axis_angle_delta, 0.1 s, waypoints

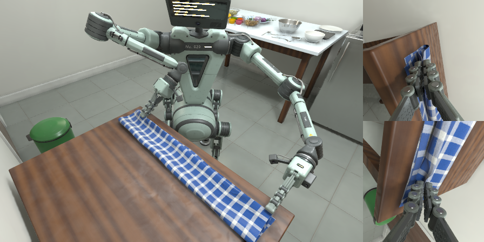R 458 -236 796, 40 -61 -68, 59 -40 71, 2. L 865 171 792, 67 -69 -27, 19 -19 96, 2. Camera 1164 -86 1339, -77 1 -63, -1 100 2

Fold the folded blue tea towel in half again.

right position: -0.2 0.3 -0.6; rotation: 0.67 -0.73 0.15 2.0; gripper: 0.0
left position: -0.1 0.2 -0.5; rotation: 0.71 0.70 0.00 1.6; gripper: 0.0
